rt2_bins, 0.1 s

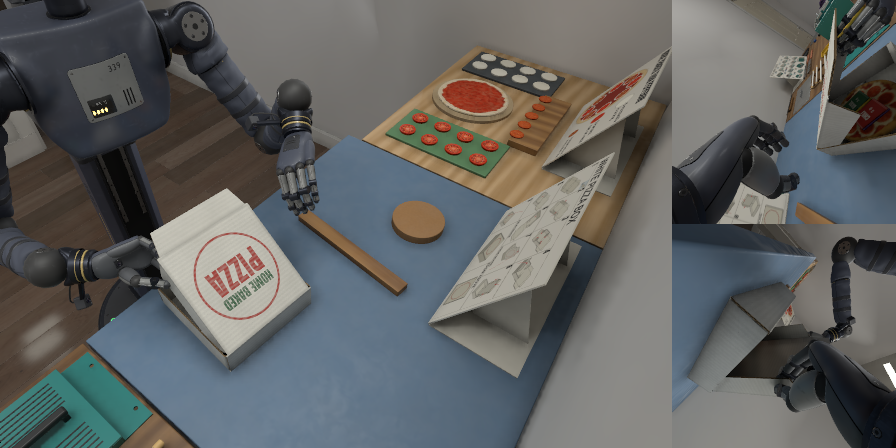R 493 -126 128, 97 25 4, -25 97 -8, 0, tips 15 39 123, 20 51 124, 5 51 123, -12 50 121, -26 52 109. L 549 157 184, 52 -7 -85, -48 80 -36, 42, tips 15 -18 124, 21 -75 125, 4 -75 125, -13 -76 121, -27 -78 109. Base. Camera 1062 -278 821, -48 50 -72, 70 71 3

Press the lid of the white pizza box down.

0 128 128 128 128 128 128 255 128 128 128 128 128 128 128 128 128 128 128 128 128 128 128 137 122 130 124 141 141 84 128 133 128 128 123 128 128 123 128 128 123 128 128 124 128 128 128 128
